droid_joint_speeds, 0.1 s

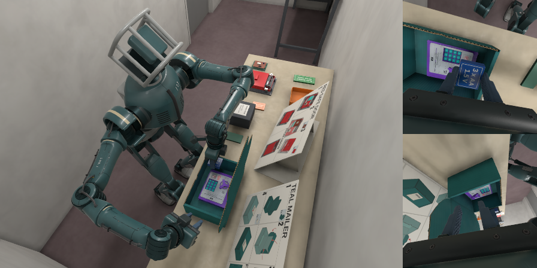R joints 102 64 -93 73 134 -91 -78, 497 -336 975, 0 66 -75, -100 0 0, 35. L joints 104 4 -91 87 104 -87 97, 411 -80 930, 1 -7 -100, -24 97 -7, 45. Torso joints 277. Base. Camera 716 -503 1833, -39 45 -80, 81 58 -6

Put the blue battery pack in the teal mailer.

[0.00, 0.00, 0.00, 0.00, 0.00, 0.00, 0.00, 0.68, -0.05, -0.23, 0.02, -0.28, -0.02, 0.00, -0.09, 0.68, 0.000, 0.000, 0.000, 0.00]
